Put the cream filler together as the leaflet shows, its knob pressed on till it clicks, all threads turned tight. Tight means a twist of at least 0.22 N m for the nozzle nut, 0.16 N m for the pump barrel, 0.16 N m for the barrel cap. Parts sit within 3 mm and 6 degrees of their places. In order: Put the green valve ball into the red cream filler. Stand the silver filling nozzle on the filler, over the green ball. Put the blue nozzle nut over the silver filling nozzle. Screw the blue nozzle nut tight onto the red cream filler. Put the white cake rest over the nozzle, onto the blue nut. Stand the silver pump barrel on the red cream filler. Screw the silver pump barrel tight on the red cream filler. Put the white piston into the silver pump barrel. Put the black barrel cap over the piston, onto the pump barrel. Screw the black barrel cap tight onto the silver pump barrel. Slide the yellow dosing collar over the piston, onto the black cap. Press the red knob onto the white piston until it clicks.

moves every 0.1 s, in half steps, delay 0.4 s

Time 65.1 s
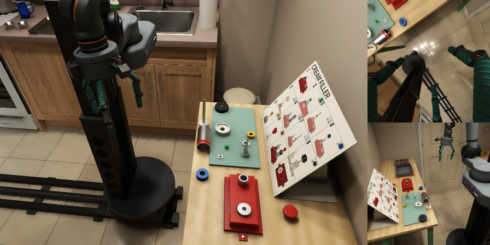C542 R454620392508599494508493401128e440513445

hold
B500500496
B501500486
B503500473
B505500459
B506500448
B506501438
B507501431
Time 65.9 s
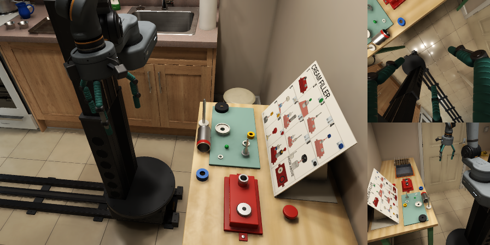C542 R451620391508599493505493400128e439513444

B507501427
B507502425
B507502426
B507502430
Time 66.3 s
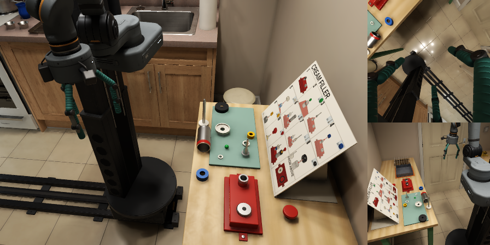C542 R435620388507599492489493401128e433513443

B506503436
B505503445
B504502456
B503501468
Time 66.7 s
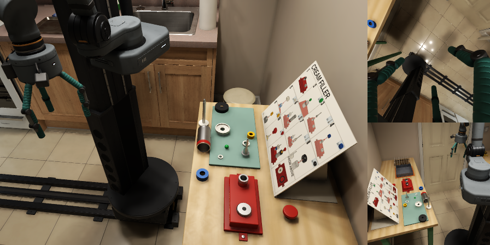C542 R414620389505599491467493406128e423513443

B502501481
hold
hold
hold
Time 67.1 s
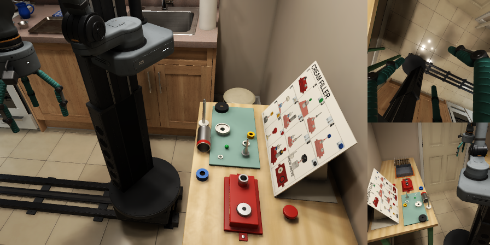C542 R399620393504599490453493412128e416513445

hold
hold
hold
hold
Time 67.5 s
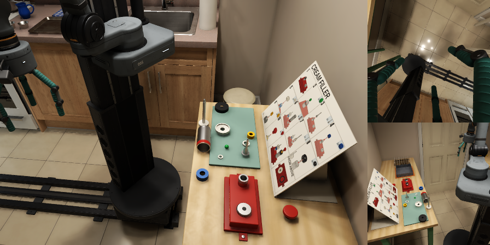C542 R397619394503599490451493413128e415513445

R500506500e500506500
R500520500e500520500
R500534500e500534500
R500546500e499542498
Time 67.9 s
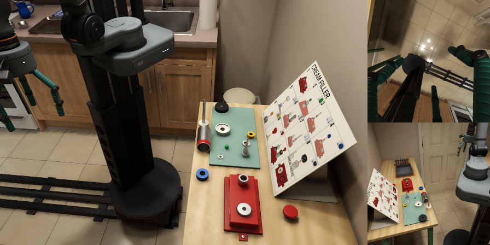C542 R397620393503599490451493413128e415513445

R500552500e498544494
R500550500e499542496
R500542500e500542500
R500540500e501542502
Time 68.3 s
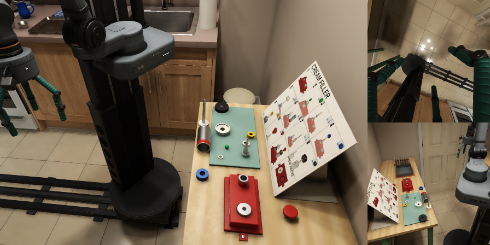C542 R397625393503599490451493413128e415517445

R500540500e501542502
R500540500e500542500
R500540500e500542503
R500534500e501542504
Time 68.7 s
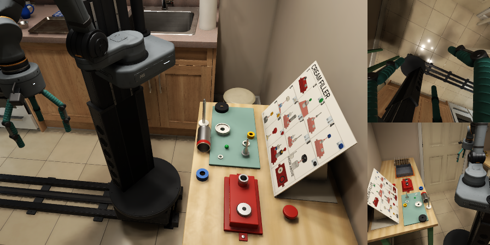C542 R397636393503599490451493413128e415526444

R500522500e503534508
hold
R500502500
hold
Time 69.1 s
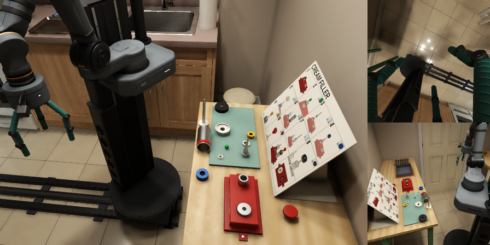C542 R397644393503599490451493413128e415536444

hold
hold
R501498502500498500460
R504496499500496500460
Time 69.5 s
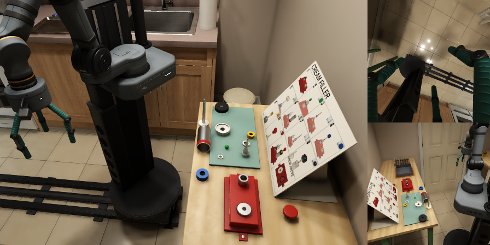C542 R397646393503599490451493413128e415540445

R512490499498490501460
R523488498495482504460
R543488498491468509460
R562488497487456512460
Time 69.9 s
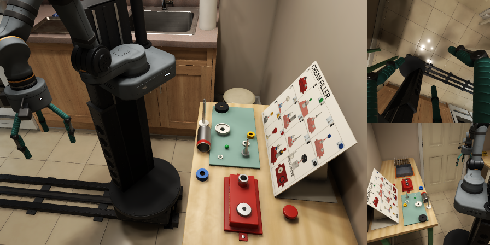C542 R398646394503599490452493413126e415540445

R574492496483444517460
R575498498482438520460
R560502501486450518460e513502542
R543504501491464511460e498502528
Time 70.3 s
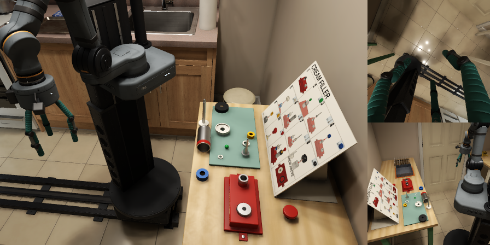C542 R404643393501599486469487406094e419539450

R530504501494470509460e490502517
R527504500494472509500e474500512
R530502501493470510500e461498508
R542504504493458515500e461498501
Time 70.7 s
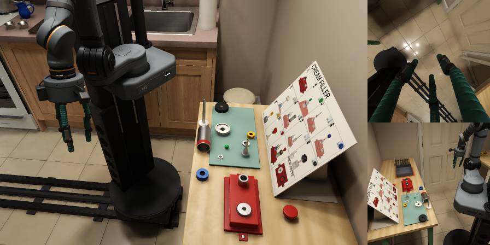C542 R419643393495596473510474404058e426539460

R556506506494444519500e473498493
R566510506497434520500e484500484
R570512509500426520500e495500479
R567512511504424522500e506502478
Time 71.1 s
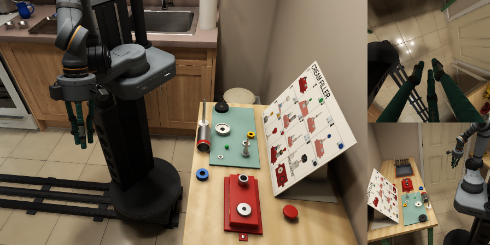C542 R425644393494594467535471411022e421539463

R567512511505422521500
R565514512507422520500
R565514512505422521500
R562514514502424520500
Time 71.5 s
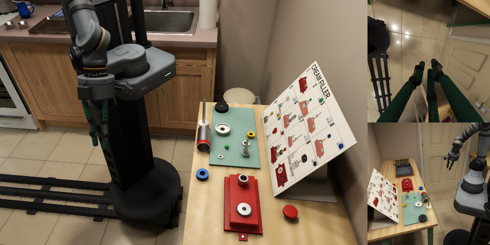C542 R438646394496593463577479440022e418539461

R561512516502424520500
R558512515502422520500
R559512514500422520500
R559514514497422520500
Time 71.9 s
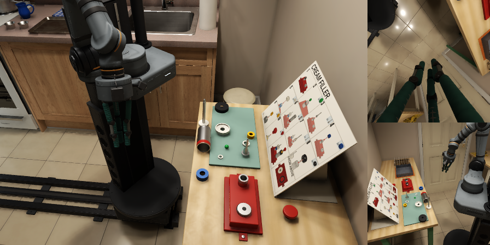C542 R452648397502594465600496493022e422539456

R557514518497422520500e527506486
R557514518496424518500e527512493
R557512518493424517500
R556512519493422517500
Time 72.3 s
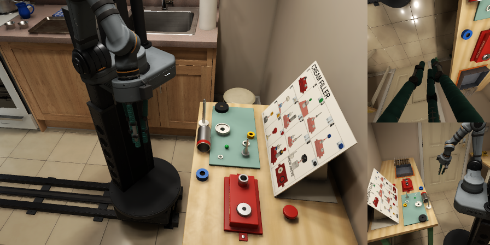C542 R465651400506595468587511549022e428539452

R559514517493422517500
R559514517490424517500
R557514521487422517500
R558512522486424515500e535510497
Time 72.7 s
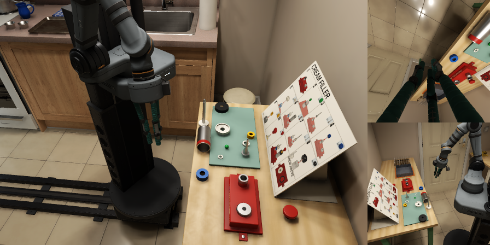C542 R477654404511594469543524587022e435541449

R560514521486424515500e535510497
R561514523484424516500e540512498
R562516524484426516500
R563516526486426515500
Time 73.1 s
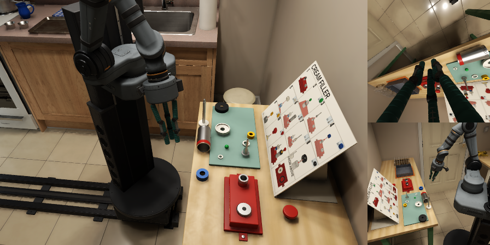C542 R490657408516594469484533593022e443542446

R563516529488426514500
R565518529488424514500
R568518532489426515500
R569520534488428514500
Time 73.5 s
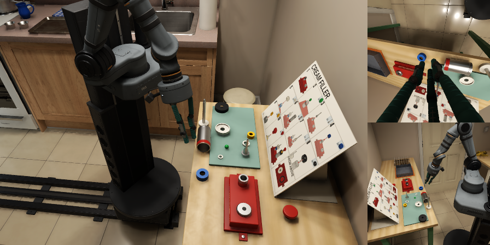C542 R503660413522593470434537565022e452544446

R572524535487432512500
R566526534487438512500
R561526530487448509500
R547526520490460507500
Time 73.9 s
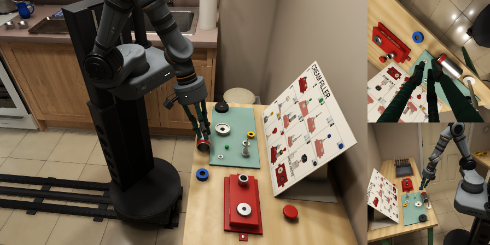C542 R518664420527593476406531515022e464546444

R531522512492472503500
R518514504496484501500
R507508503497492500500
R503504500
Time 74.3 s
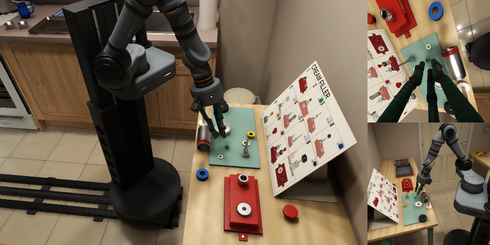C542 R531670426528594480407522471022e479550444

R500502500500500500500
hold
hold
hold
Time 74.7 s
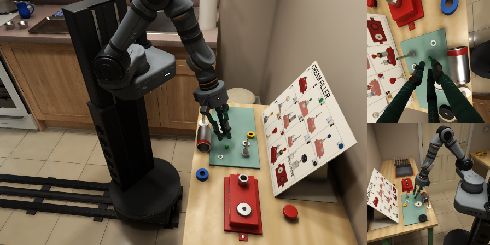C542 R535673428529594480411520460022e483553445

hold
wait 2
R500512493
R501524487
R505532486
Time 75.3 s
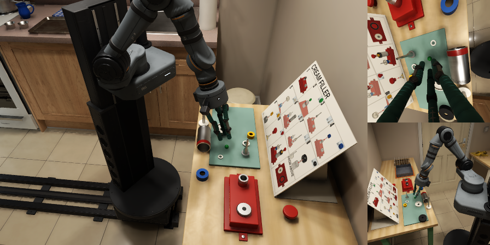C542 R535673428529594480410520460022e483553445

R507534490
R507532493
R506524495
R505512496
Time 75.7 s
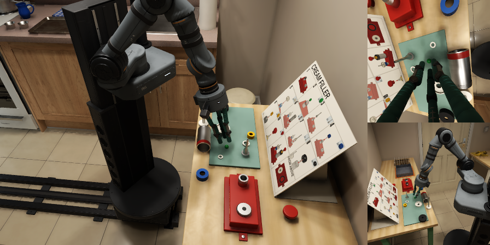C542 R535677426529594480410519460022e484556444

hold
hold
R502500499500500500488
hold
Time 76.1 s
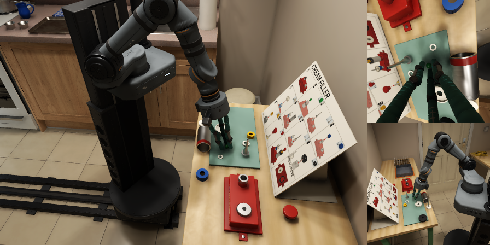C542 R536683424529594480410519460022e486562443

hold
R500500500
hold
hold
hold
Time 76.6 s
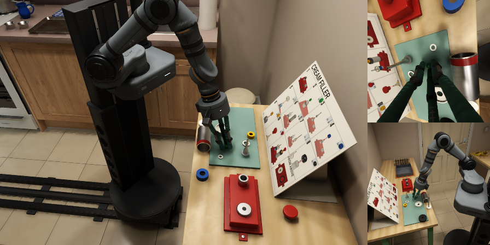C542 R536683424529594480410519460016e487562443

R500492500
R500482500
R500472500
R500464500
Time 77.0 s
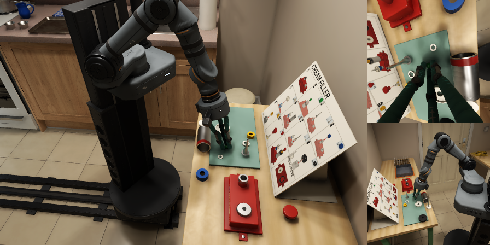C542 R536683424529594480410519460014e487562443

R498468501
R498478501
hold
R500498500
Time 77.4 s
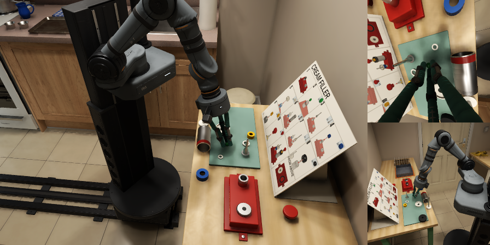C542 R537678424529594480410520460014e486559443

hold
hold
R502498499
R500494497
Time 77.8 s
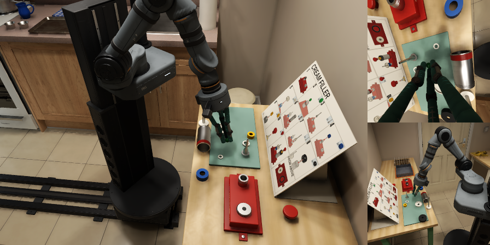C542 R536674424529594480410519460014e485554443

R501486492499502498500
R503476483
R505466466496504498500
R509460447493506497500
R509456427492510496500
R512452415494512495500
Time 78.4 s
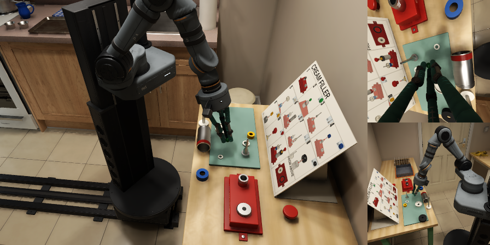C542 R537673423529593480410520461014e485553443

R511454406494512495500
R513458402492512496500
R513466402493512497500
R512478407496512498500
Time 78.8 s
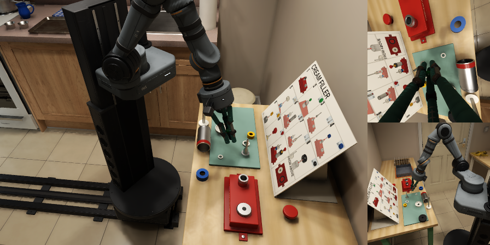C542 R538665413531592475409521464011e483548439

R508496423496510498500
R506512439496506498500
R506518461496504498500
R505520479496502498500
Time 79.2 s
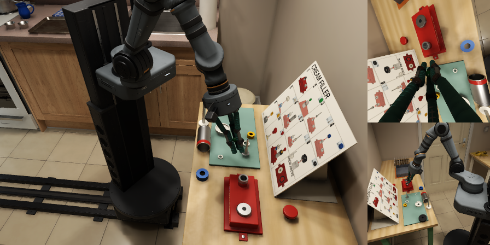C542 R541656393531590469407522471011e484545435

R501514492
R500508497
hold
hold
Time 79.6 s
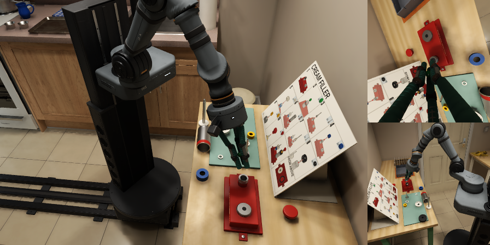C542 R543658380531589466406523476011e487549428

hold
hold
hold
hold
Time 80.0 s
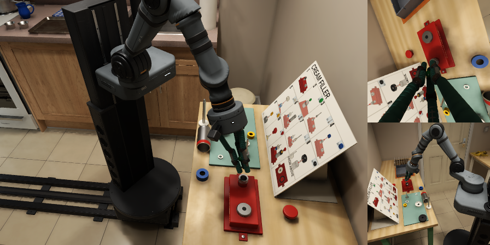C542 R543661379531589466406524476011e489551427

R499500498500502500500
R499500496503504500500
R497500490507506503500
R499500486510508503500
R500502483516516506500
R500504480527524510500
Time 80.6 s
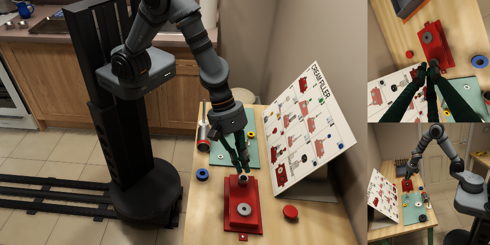C542 R543661379531589465406523477011e488551427

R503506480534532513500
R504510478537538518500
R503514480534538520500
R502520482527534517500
